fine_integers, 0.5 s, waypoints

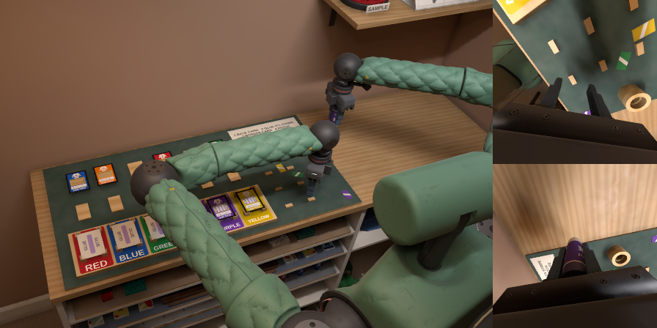R 724 -481 122, 0 0 -100, -98 22 0, 29. L 556 -240 68, 0 1 -100, 61 -79 -1, 48. Base. Camera -132 600 1163, 55 -46 -69, -58 -81 7
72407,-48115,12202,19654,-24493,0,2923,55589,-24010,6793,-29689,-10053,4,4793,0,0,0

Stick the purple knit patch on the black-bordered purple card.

72416,-48160,12212,19659,-24499,-7,2113,50703,-34932,5563,-25673,-18139,-49,4793,3,4,-1
